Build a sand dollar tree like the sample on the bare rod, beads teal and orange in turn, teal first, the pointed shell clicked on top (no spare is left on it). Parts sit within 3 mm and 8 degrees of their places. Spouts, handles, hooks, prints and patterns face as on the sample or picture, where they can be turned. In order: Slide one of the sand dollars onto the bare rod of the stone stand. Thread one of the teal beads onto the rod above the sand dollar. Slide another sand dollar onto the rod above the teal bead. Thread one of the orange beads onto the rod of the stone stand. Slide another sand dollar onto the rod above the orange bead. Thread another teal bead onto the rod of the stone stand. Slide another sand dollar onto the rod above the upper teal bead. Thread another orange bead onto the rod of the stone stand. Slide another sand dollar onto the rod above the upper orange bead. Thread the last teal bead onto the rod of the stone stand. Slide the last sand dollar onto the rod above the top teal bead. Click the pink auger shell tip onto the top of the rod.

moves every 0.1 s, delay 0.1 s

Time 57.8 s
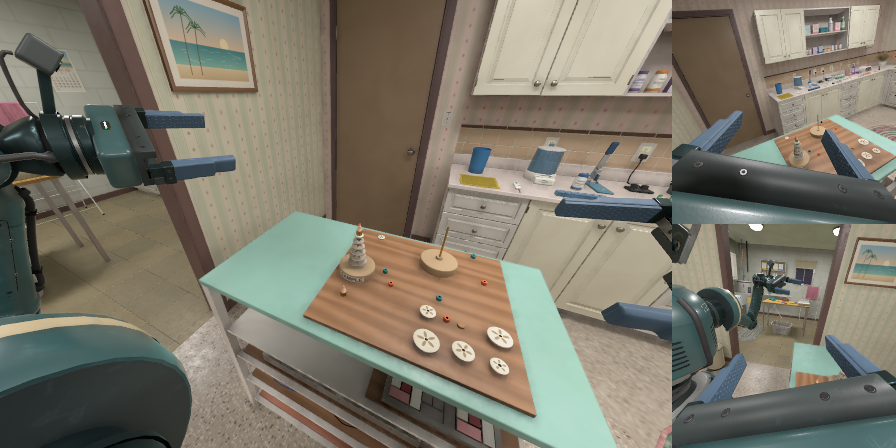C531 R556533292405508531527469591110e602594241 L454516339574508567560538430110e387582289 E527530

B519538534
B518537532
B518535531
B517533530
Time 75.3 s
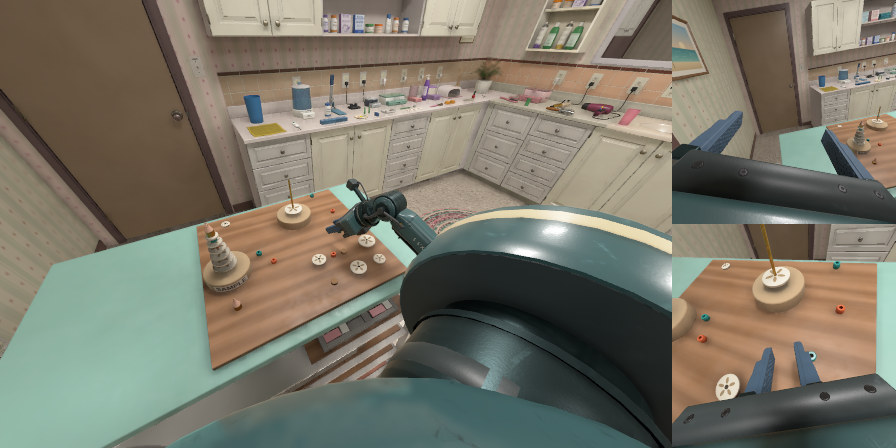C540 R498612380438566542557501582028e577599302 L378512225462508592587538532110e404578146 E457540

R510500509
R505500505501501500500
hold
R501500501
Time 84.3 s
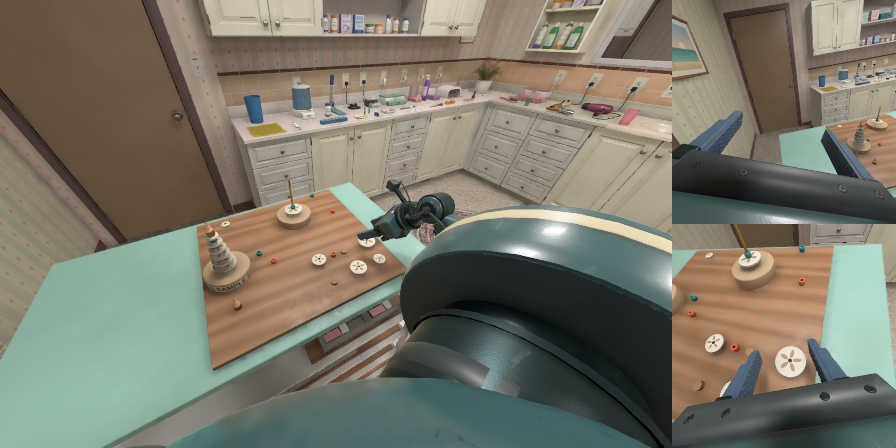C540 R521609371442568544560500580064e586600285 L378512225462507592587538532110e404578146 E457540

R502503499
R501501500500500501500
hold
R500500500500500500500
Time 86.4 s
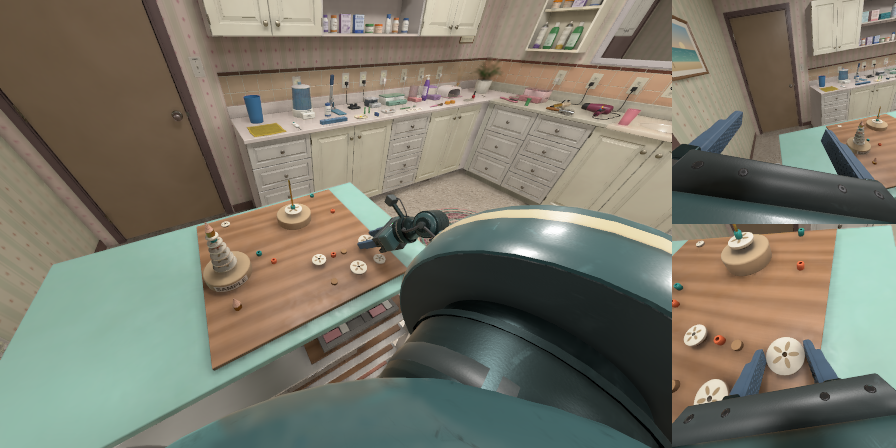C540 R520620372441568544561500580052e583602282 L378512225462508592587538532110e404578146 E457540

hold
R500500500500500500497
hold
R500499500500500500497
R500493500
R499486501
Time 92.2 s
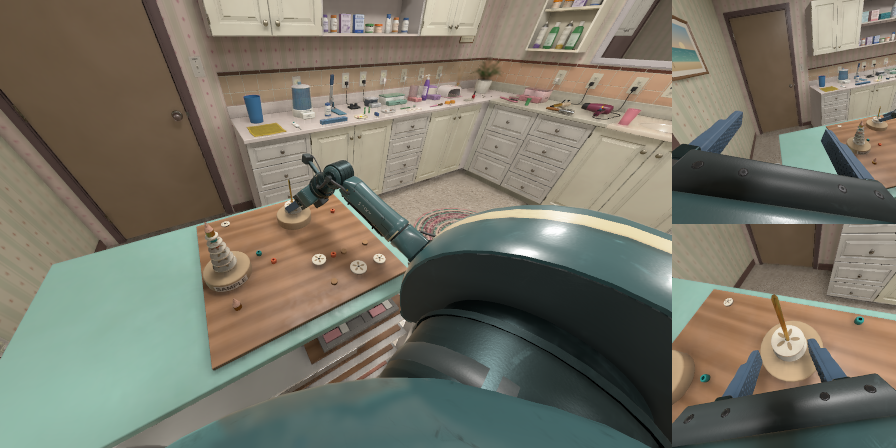C540 R466603395438569538552499585064e552593327 L378512225462508592587538532110e404578146 E457540

R488494452497491495500e499503496
R486503451497491496500e500506493
R486512452499491500500e505512486
R487518453501491505500
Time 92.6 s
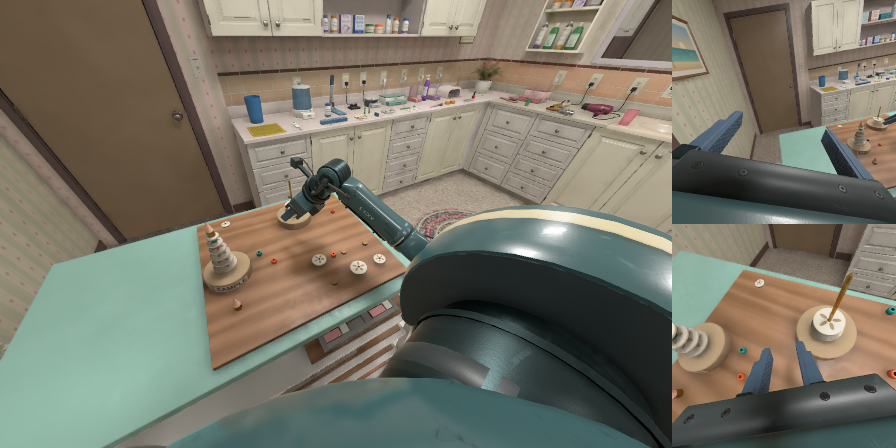C540 R463600375439574528542500591028e553595325 L378512225462507592587538532110e404578146 E457540

R488521457502492506500
R490521463502494505500
R492516474501495504500
R496510485501497503500
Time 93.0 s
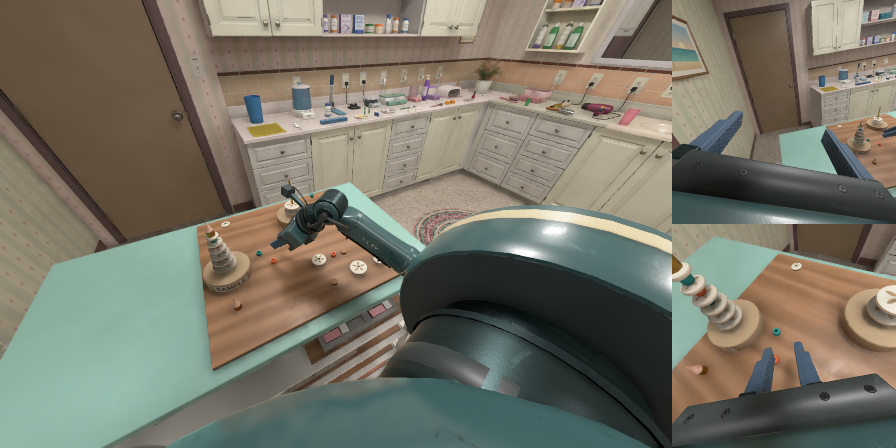C540 R457610355430568522530500595028e559602313 L378512225462508592587538532110e404578146 E457540

R498505493
R499503497
hold
hold
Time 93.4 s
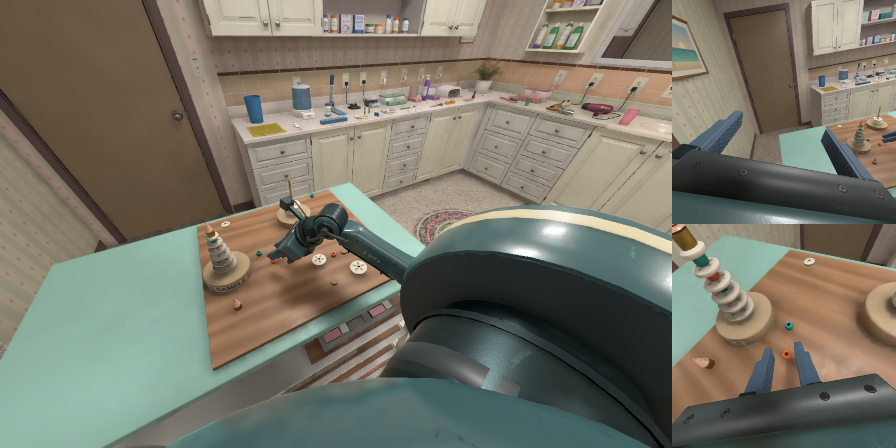C540 R456611352428566521528500596028e560603312 L378512225462508592587538532110e404578146 E457540

hold
hold
R500500500
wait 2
R497505501500499500497
R494511502
R493516502
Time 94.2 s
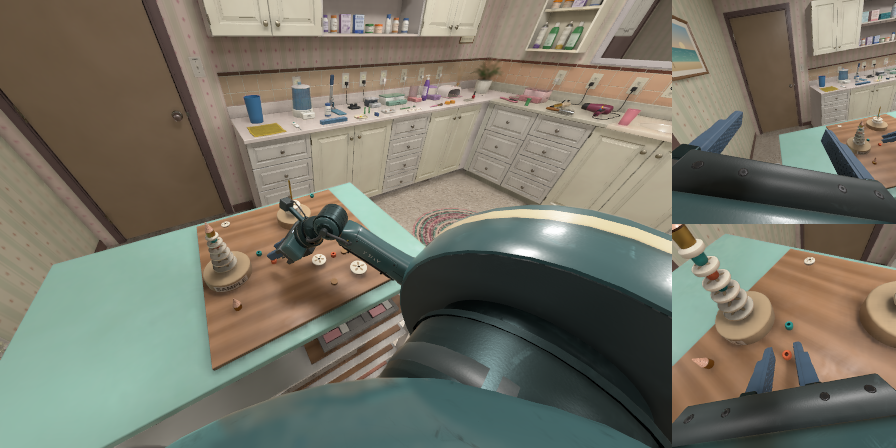C540 R456613352428567521528500596025e559603311 L378512225462507592587538532110e404578146 E457540

R494518501
R497515500
R499508500
R500504500500500500497
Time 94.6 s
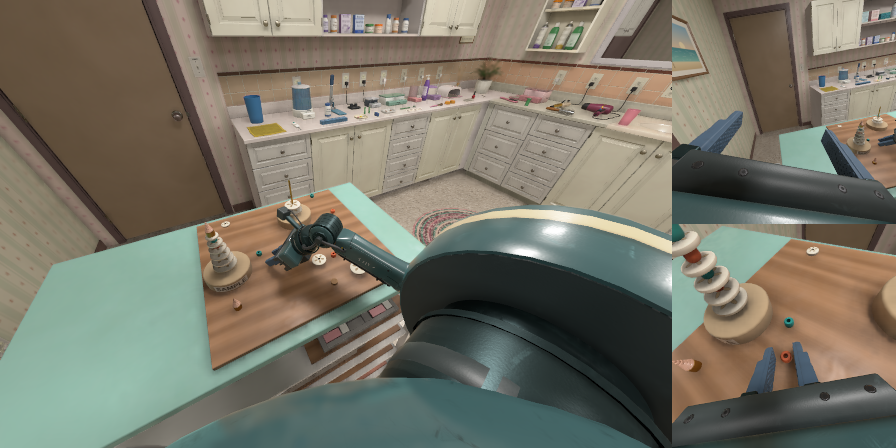C540 R454619352428566521528500596025e558605310 L378512225462508592587538532110e404578146 E457540

R500503500
hold
hold
R500500500500500500497
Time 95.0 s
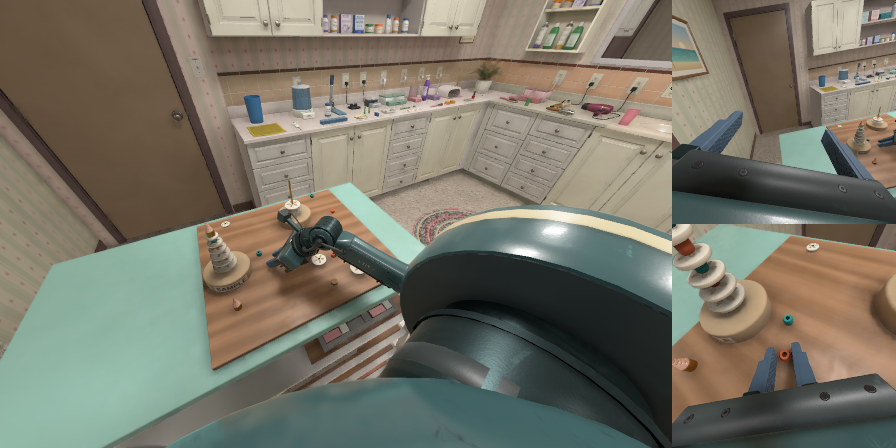C540 R453621353428566521528500596022e558605309 L378512225462508592587538532110e404578146 E457540

hold
R500500500500500500497
hold
R500499500500500500497
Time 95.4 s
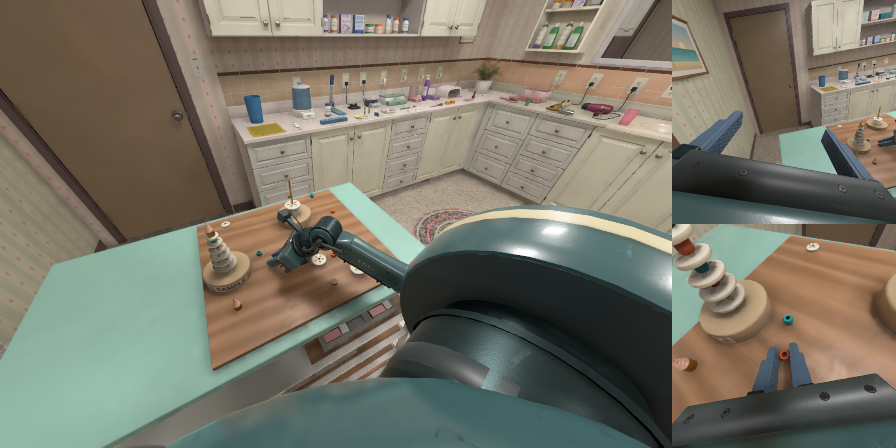C540 R453621353428566521528500596016e558605309 L378512225462508592587538532110e404578146 E457540

hold
R500499500500501500497
R501495500
R501488501500501500497
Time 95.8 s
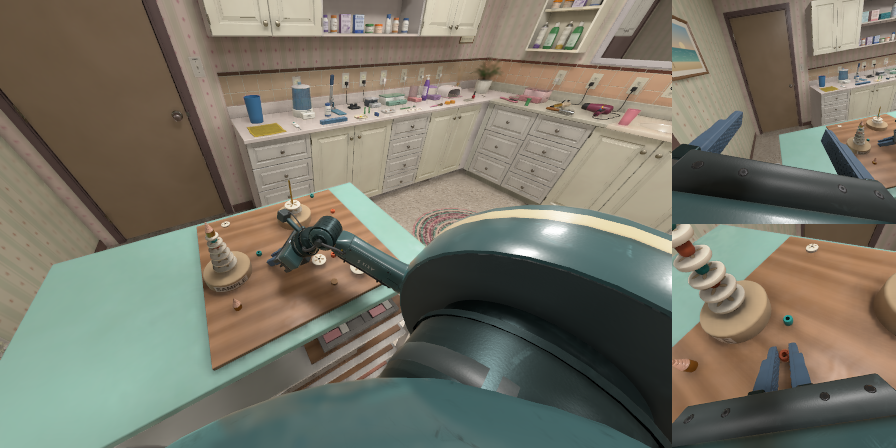C540 R454620352428567521528500596014e558605309 L378512225462508592587538532110e404578146 E457540

R502480508500502501500
R504474515500503501500
R507471524501505502500
R509470532501507502500e495493513
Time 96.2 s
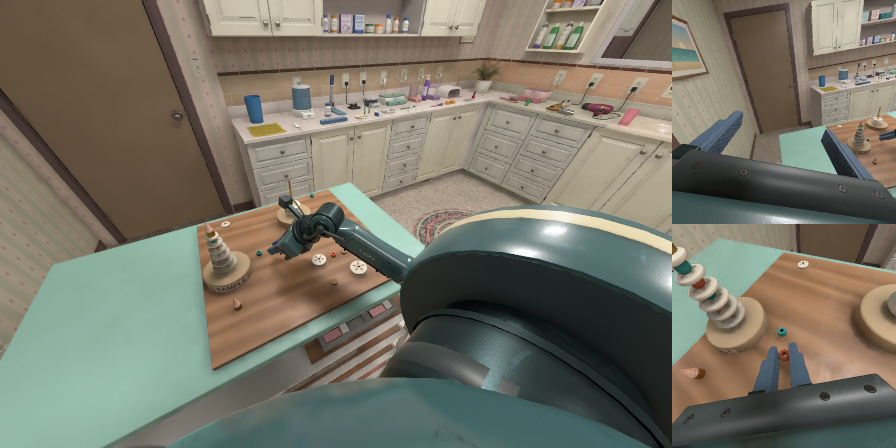C540 R455611357428566524532500595014e557603313 L378512225462508592587538532110e404578146 E457540

R511470536501508502500
R511471537501508503500
R511472538501509502500
R511471538500509500500
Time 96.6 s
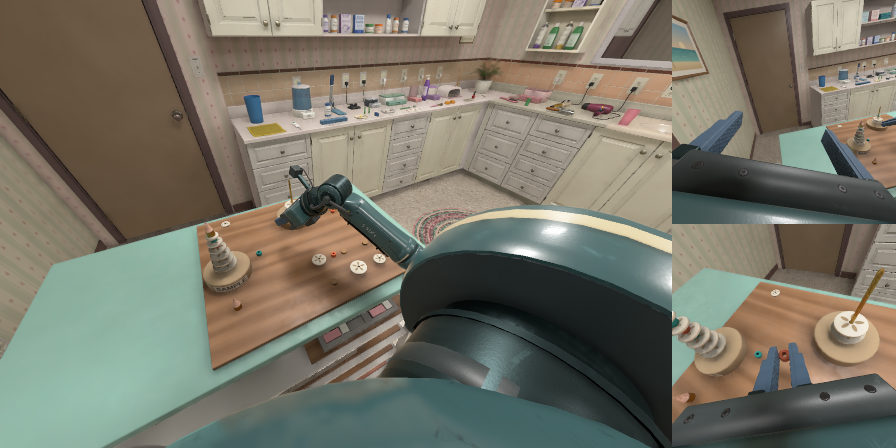C540 R460596375430562535545500590014e555598321 L378512225462508592587538532110e404578146 E457540

R511471538499508498500
R511472537499508498500
R510474535499508498500
R509477531499507498500
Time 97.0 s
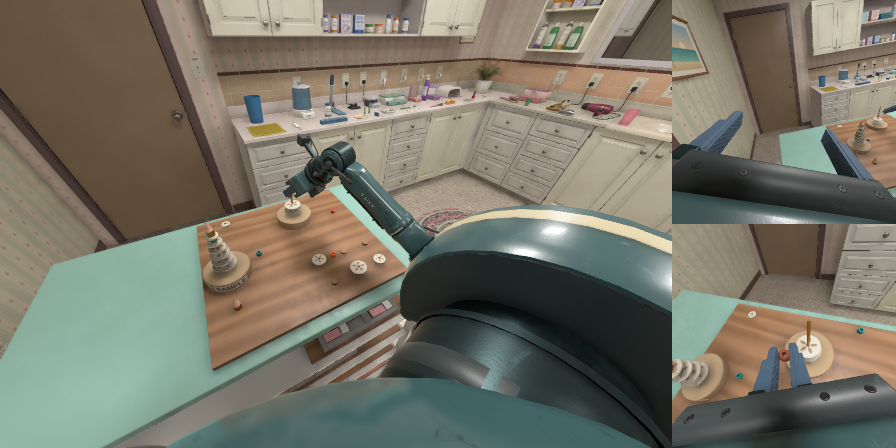C540 R465584391437565542555500583014e550589330 L378512225462507592587538532110e404578146 E457540

R506484521499505498500e489489511
R504491512
R501496506500501500500
R501498503
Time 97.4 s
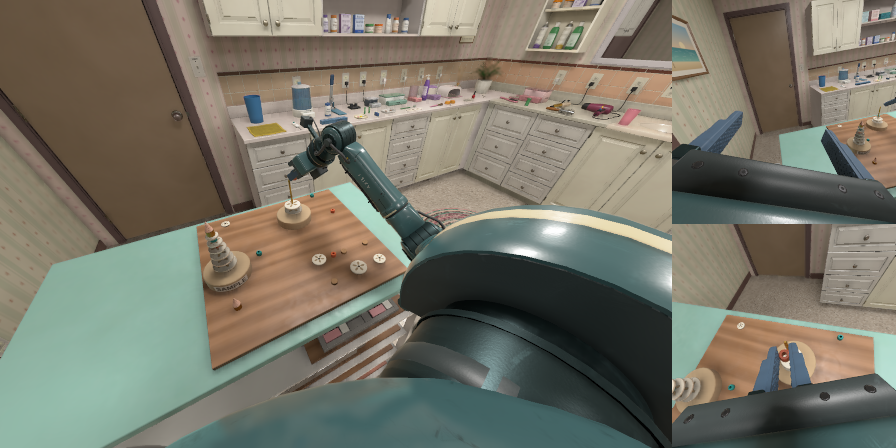C540 R467579398440566544559500581014e547586333 L378512225462508592587538532110e404578146 E457540

hold
hold
R500500500
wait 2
R495501503
R490501506
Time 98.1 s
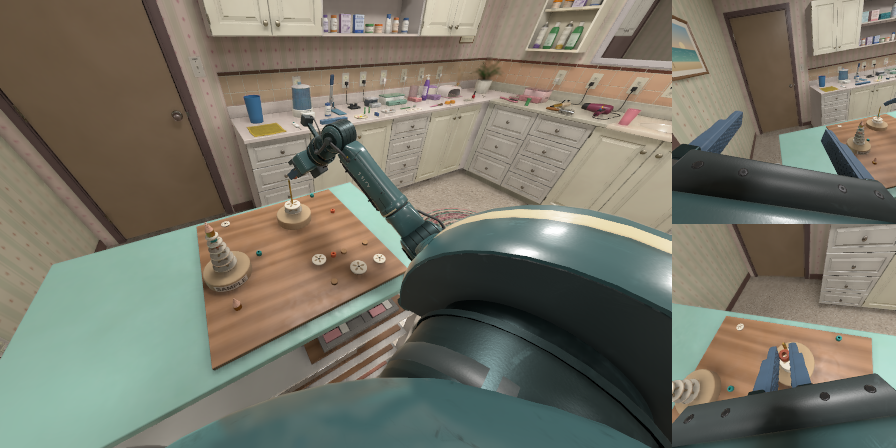C540 R467579398440566544559500581014e547585334 L378512225462508592587538532110e404578146 E457540

R488502508
R488504508
R492505505
R497507502
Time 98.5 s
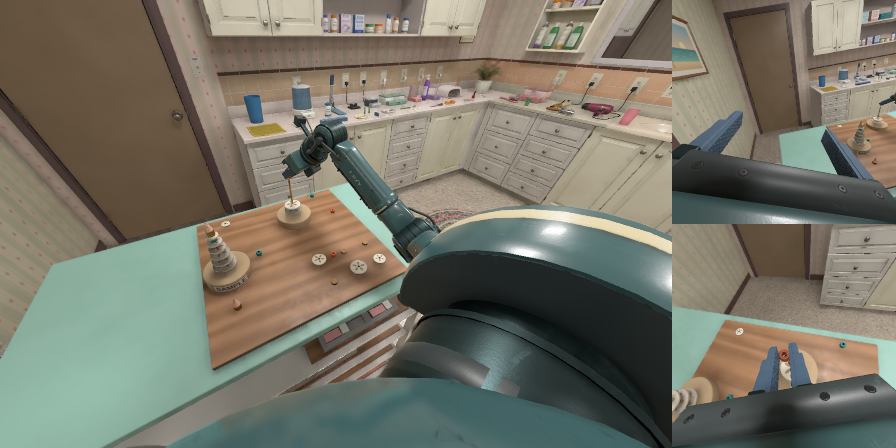C540 R461581402440566544559500581014e542584335 L378512225462508592587538532110e404578146 E457540

R500508500
R500509500
R500515500
R500523500
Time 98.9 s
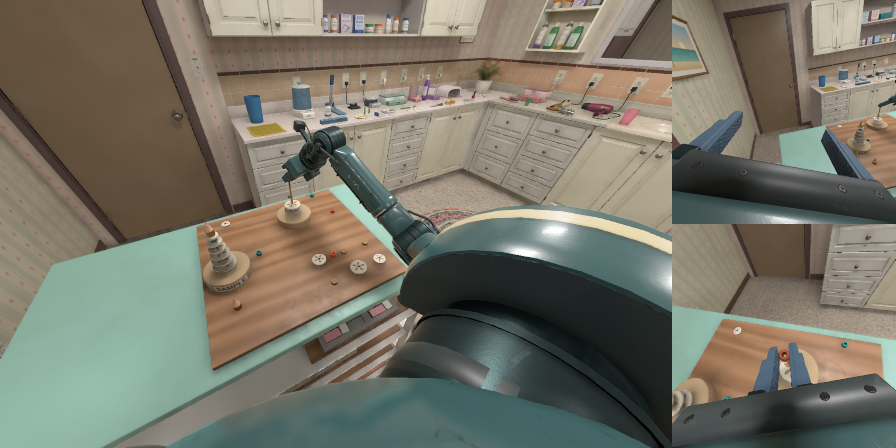C540 R461585402440566544559500581014e543586334 L378512225462508592587538532110e404578146 E457540

R500530500
R500533500
R500531499e502512489
R500526499e501511490
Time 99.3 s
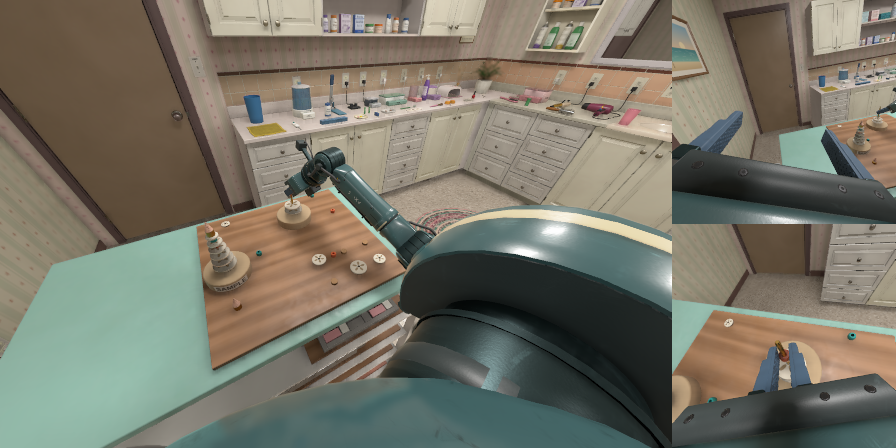C540 R461599402440566544559500581014e544591329 L378512225462508592587538532110e404578146 E457540

R500516500
R501509500
R501504500
R500502500500500500513
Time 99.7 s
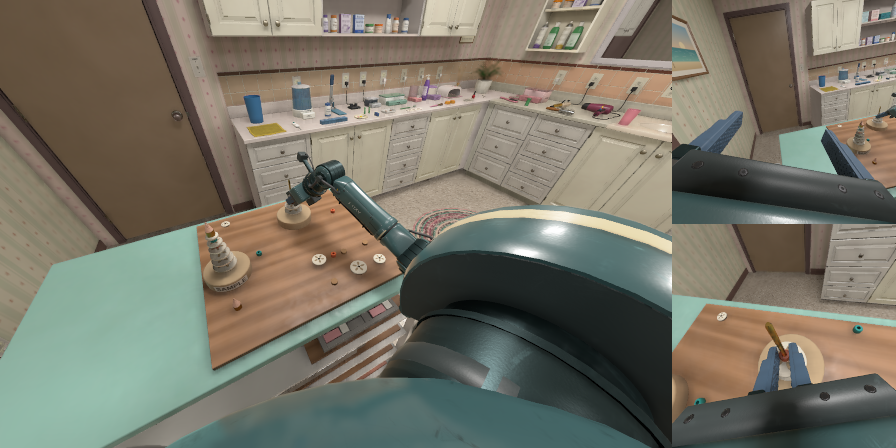C540 R461604402439566544559500581014e545593328 L378512225462508592587538532110e404578146 E457540

R500501500
hold
hold
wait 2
R505497496
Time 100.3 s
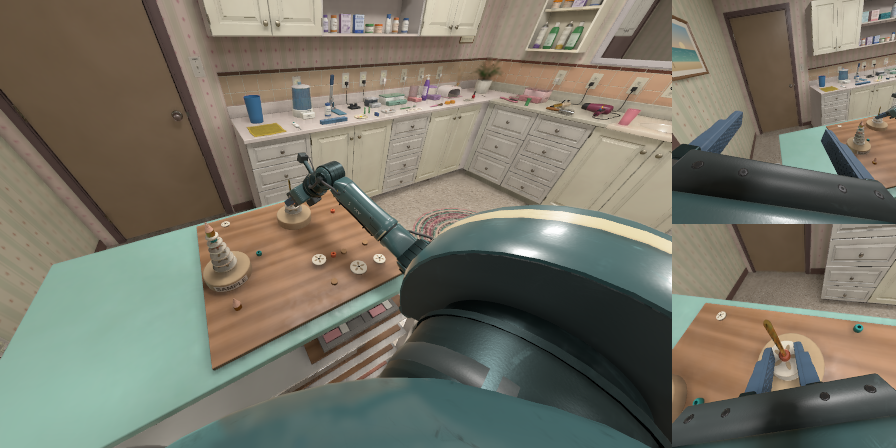C540 R461604402439566544559500581027e545593328 L378512225462508592587538532110e404578146 E457540

R511493491
R518490485500499499500
R523487480499497498530
R528485473497495497500
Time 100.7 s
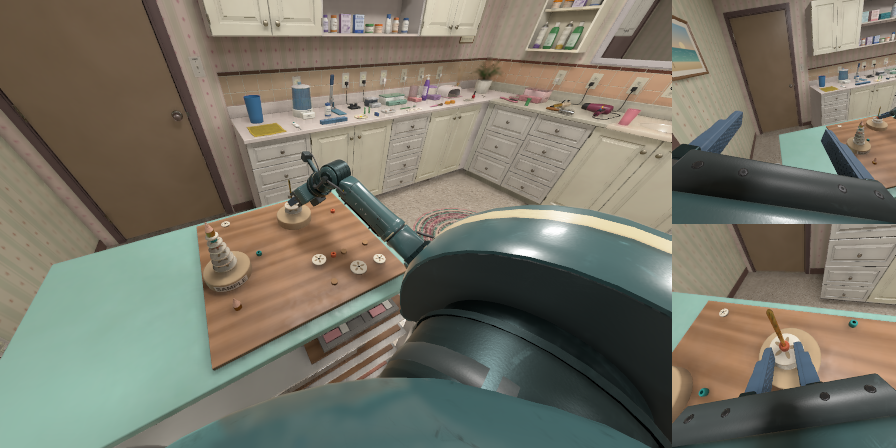C540 R466601398440566544559499581027e550593327 L378512225462508592587538532110e404578146 E457540

R532484468496494495500e532493495
R534486464496493493500e532492493
R534490462496493493500
R535496461496492494500
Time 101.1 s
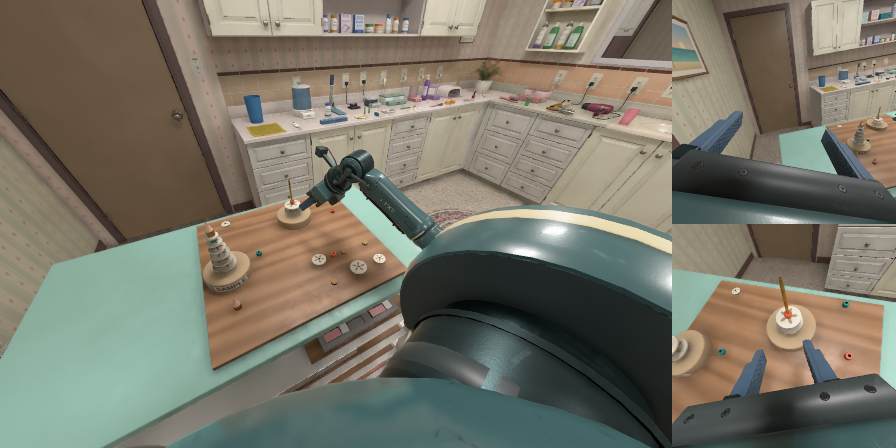C540 R481594383442573535551499586057e568590323 L378512225462507592587538532110e404578146 E457540

R535503461496492495500
R535509461498492499500e531508466
R535514461500492503500e527518451
R534520463501493504500e523521441
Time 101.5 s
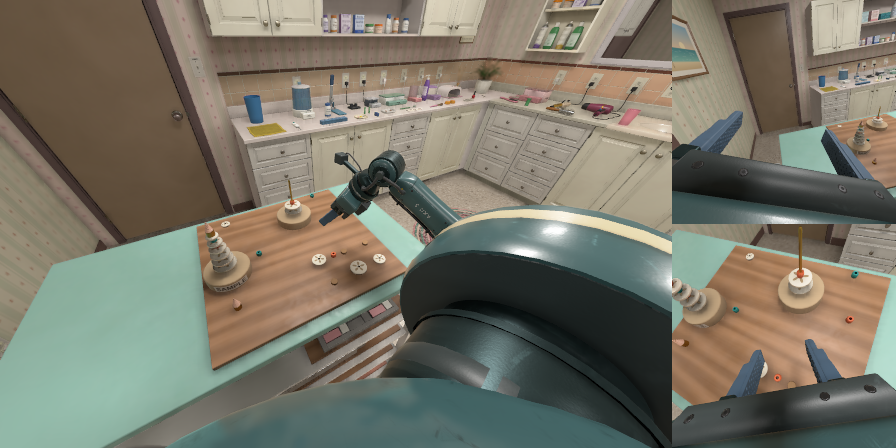C540 R495595368442577526542500591057e579590314 L378512225462508592587538532110e404578146 E457540

R533524465502494504500
R530526467502494504500
R527525470501494504500
R519519480500496503500
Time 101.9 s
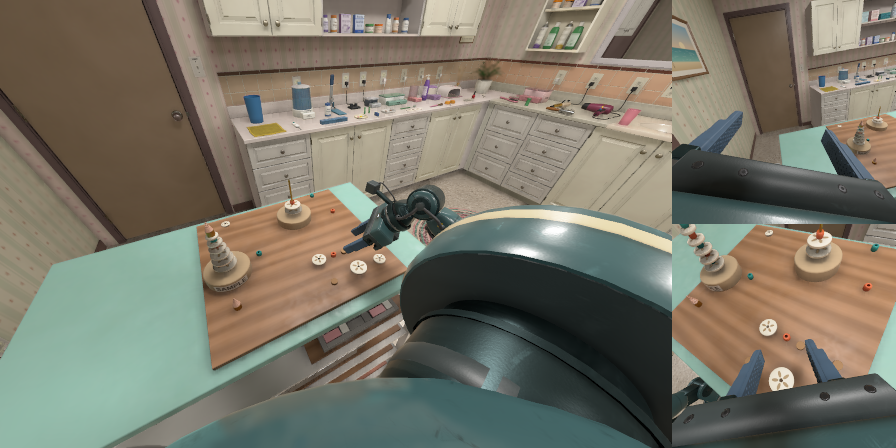C540 R509605352434572522532500595057e588598287 L378512225462508592587538532110e404578146 E457540

R512512489500498502500
R506506494
R502503497500499500500
hold
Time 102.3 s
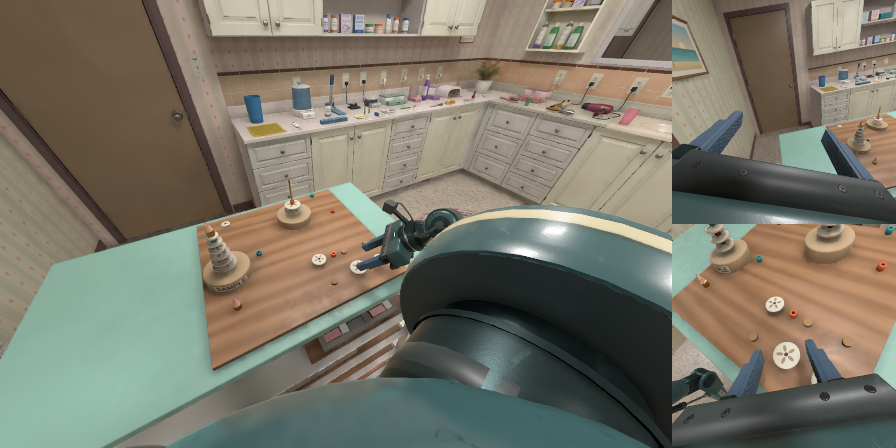C540 R515610346431570520528501596057e589598274 L378512225462508592587538532110e404578146 E457540

hold
hold
hold
hold
R497505501500500500497
